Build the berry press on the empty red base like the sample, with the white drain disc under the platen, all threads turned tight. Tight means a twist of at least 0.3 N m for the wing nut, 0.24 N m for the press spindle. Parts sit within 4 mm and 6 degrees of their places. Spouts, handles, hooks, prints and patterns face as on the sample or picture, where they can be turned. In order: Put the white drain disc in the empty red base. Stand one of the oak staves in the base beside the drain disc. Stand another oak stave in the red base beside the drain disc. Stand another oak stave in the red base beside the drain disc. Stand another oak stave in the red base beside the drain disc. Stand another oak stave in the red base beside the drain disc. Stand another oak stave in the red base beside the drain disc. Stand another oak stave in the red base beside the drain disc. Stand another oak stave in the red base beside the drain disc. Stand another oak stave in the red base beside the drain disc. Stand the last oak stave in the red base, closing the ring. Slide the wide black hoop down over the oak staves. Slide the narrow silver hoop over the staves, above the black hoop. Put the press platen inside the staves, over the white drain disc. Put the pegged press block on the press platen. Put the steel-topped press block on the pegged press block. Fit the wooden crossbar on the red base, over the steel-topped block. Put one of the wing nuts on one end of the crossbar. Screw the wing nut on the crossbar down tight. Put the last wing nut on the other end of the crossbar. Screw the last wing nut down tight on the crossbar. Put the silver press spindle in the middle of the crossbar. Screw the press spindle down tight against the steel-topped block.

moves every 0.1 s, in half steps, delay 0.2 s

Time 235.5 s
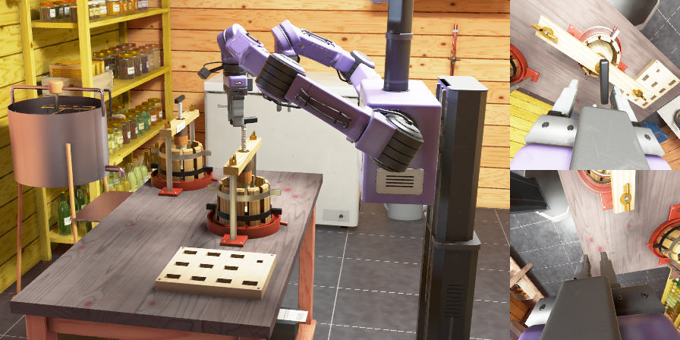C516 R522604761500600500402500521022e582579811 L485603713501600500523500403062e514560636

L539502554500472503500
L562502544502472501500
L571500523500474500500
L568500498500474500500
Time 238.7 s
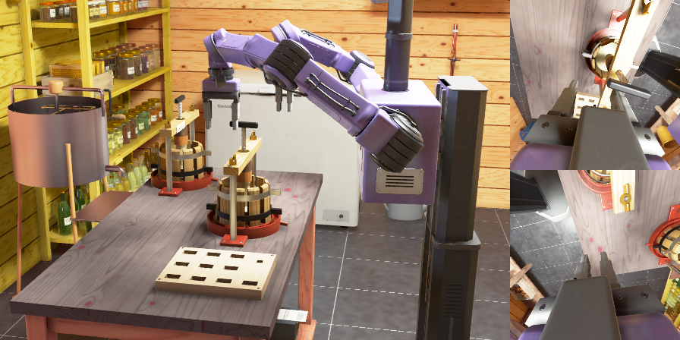C516 R522604761500600500402500521022e582579811 L477605710501600500599499487062e519552637

L554502515500474503500
L557500486502474501500
L543500475
L525498481501490498500
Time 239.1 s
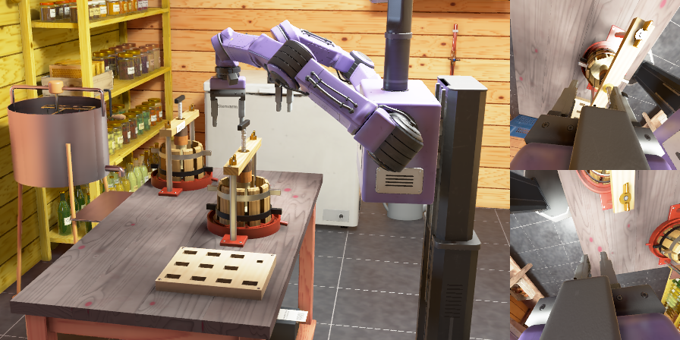C516 R522604761500600500402500521022e582579811 L483606719500600499600500502062e522553644

L509500492
hold
hold
hold
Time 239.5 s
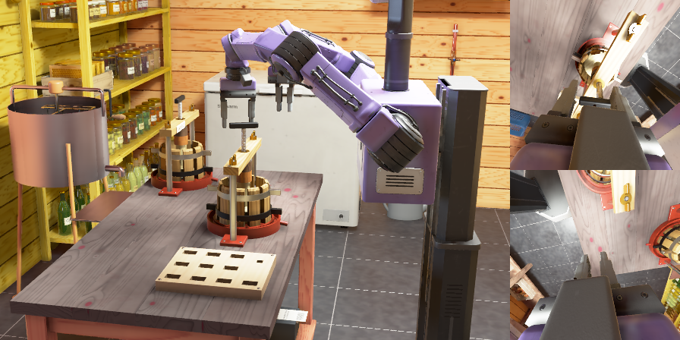C516 R522604761500600500402500521022e582579811 L488606716500600500599500510062e523548639

L508500468500492500500
L514500437500484500500
L507500414500476500500
L494500408500474500500e504476421
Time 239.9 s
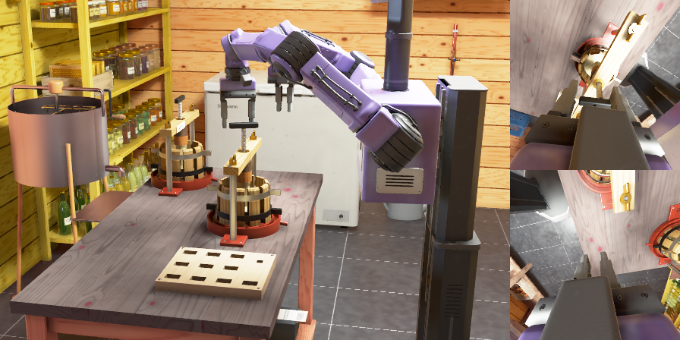C516 R522604761500600500402500521022e582579811 L488606715500600500599500511062e523548639

L473500428500474500500
L455502457498474499500
L443502495498474499500
L440502524498474499500
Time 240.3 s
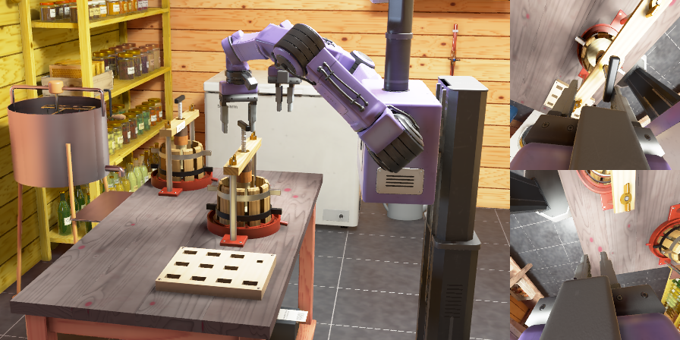C516 R522604761500600500402500521022e582579811 L488606702500600501597500525063e524543626

L453504552500474500500
L469502568500474500500
L495502570502472501500
L521502560499472502500
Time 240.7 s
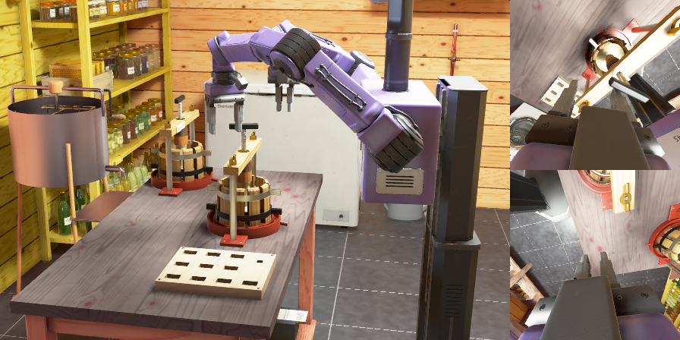C516 R522604761500600500402500521022e582579811 L479606703501600500592499538062e522546631

L547502534500474503500e519486515
L565502505502474501500
L572500473502474501500
L571500446501474498500
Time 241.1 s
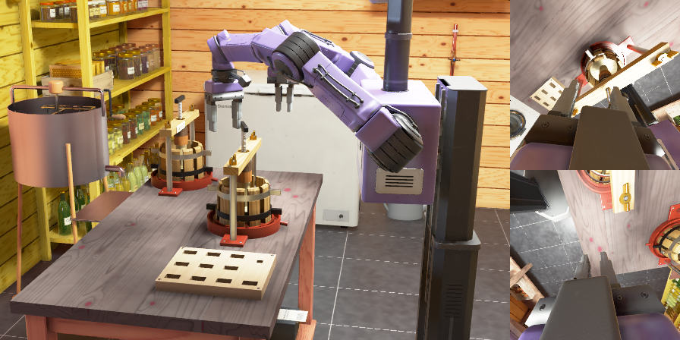C516 R522604761500600500402500521022e582579811 L480607713500600499585500552062e524548641

L556500427498474499500
L536500429500476497500
L514500483500482500500
L498500544
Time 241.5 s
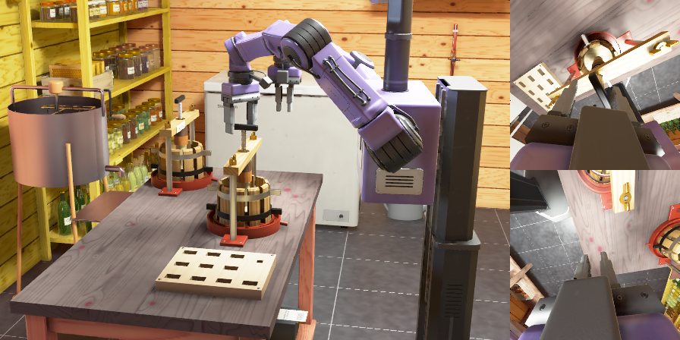C516 R522604761500600500402500521022e582579811 L491607707500600500577500564062e529540632

L493502566
hold
L498502519
L500498500501500498500
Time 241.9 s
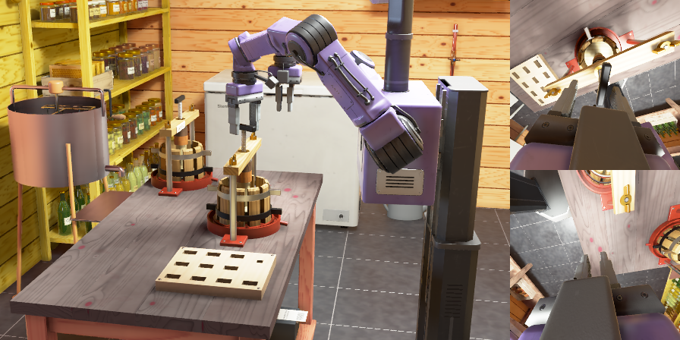C516 R522604760500600500402500521022e582579811 L493607708500600500571500570062e531539635

hold
hold
hold
L500500503500500500460
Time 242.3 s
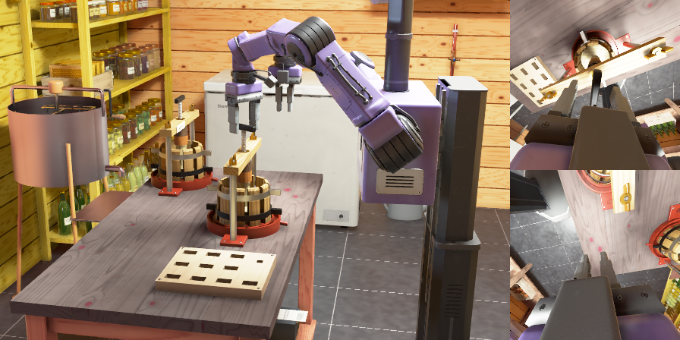C516 R522604760500600500402500521022e582579811 L493607710500600500571500570062e530540637

L500500500500500500460
L500500497500500500460
L500500497500500500476
L500500500
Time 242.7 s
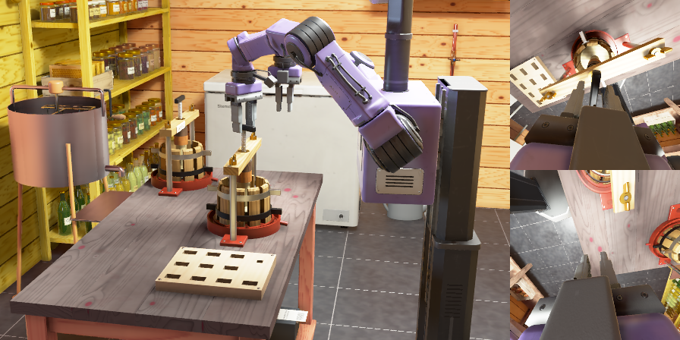C516 R522604761500600500402500521022e582579811 L493607711500600500571500570024e530540637

hold
L500500500500516500500e489506494
L500500500500542500500
L500500500500568500500
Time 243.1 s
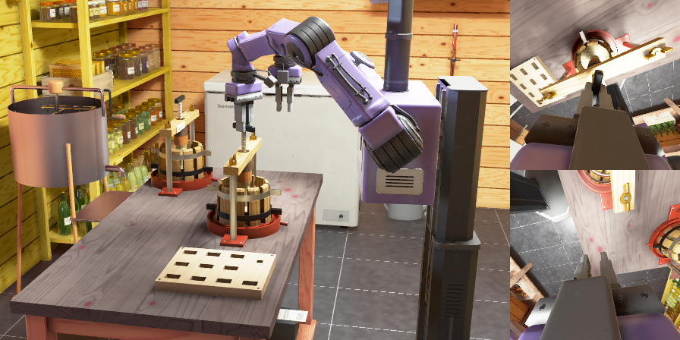C516 R522604761500600500402500521022e582579811 L493607711500600500571500570014e530540637

L500500500500584500500
L500500500500590500500
L500500500500590500500e468528482
L500500500500590500500
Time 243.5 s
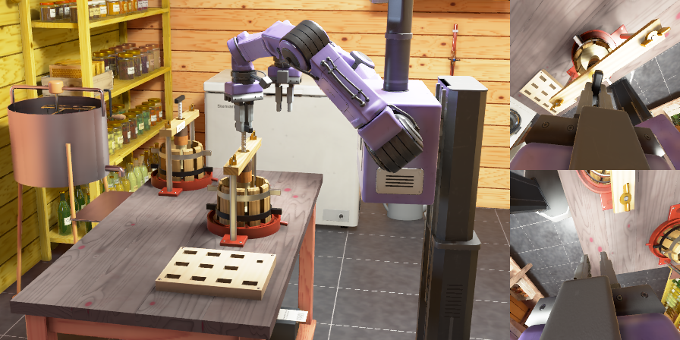C516 R522604761500600500402500521022e582579811 L493607710500600500589500546014e527542635

L500500500500590500500
L500500500500592500500
L500500500500592500500e472534488
L500500500500582500500
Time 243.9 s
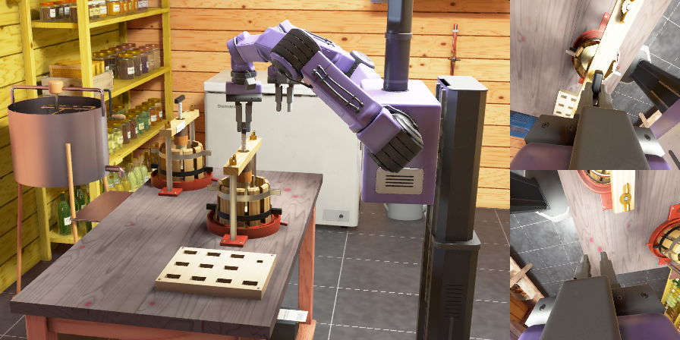C516 R522604761500600500402500521022e582579811 L492607710500600500600500497014e522546632

L500500500500494500500
hold
L501500498500460500500
hold
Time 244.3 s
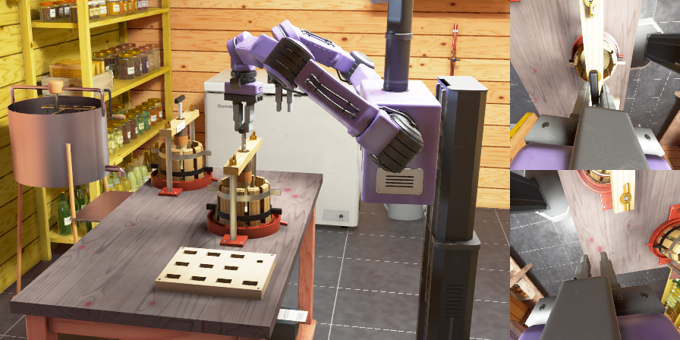C516 R522604761500600500402500521022e582579811 L492607711500600500592500460020e519550631

hold
L500500500500506500516
hold
hold
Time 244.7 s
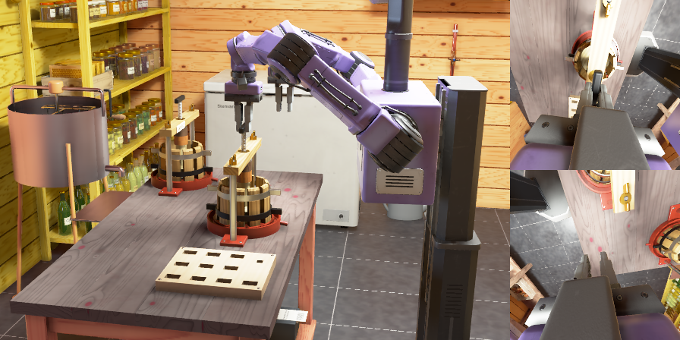C516 R522604761500600500402500521022e582579811 L492607710500600500598500479014e521548632

hold
L500498500
L500484500
L502466497
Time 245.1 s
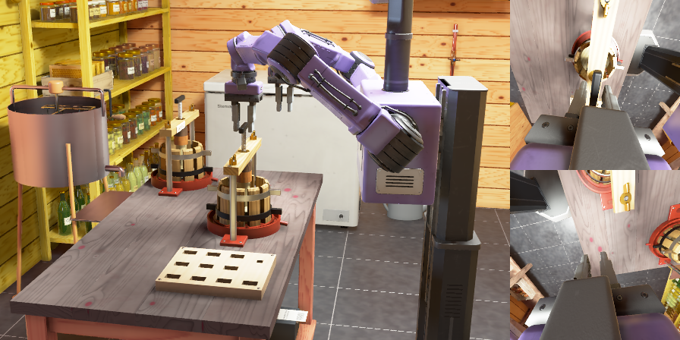C516 R522604761500600500402500521022e582579811 L492607711500600500597500477030e521548632

L513446477
L527432450
L546432416e527456411
L558442391500500500540e532456385
